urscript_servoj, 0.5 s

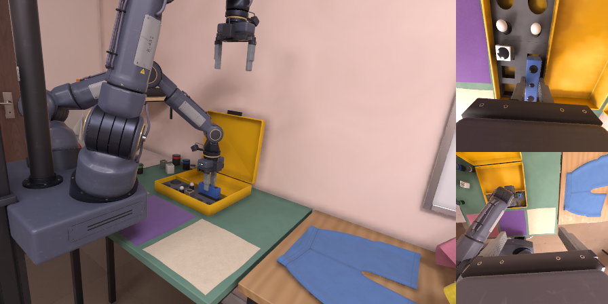R joints -46 17 -46 66 -8 103 0, 434 -251 537, 0 0 -100, 0 -100 0, 110. L joints -41 80 -16 62 -1 51 126, 507 -128 70, 0 0 -100, 100 -1 0, 26. Torso joints 572. Base. Camera -272 -771 502, 78 57 -27, 60 -79 8
servoj([-0.8023, 0.2889, -0.7972, 1.1454, -0.1480, 1.7976, -0.0075]) # right
rq_move(0) # right
servoj([-0.7118, 1.3988, -0.2764, 1.0761, -0.0103, 0.8879, 2.1994]) # left
rq_move(196) # left
set_torso([0.572])
set_base([0.000, 0.000, 0.0000])

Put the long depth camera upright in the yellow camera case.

servoj([-0.7132, 1.4030, -0.2794, 1.0828, -0.0115, 0.8736, 2.2018]) # left
rq_move(207) # left
set_base([0.000, 0.000, -0.0001])
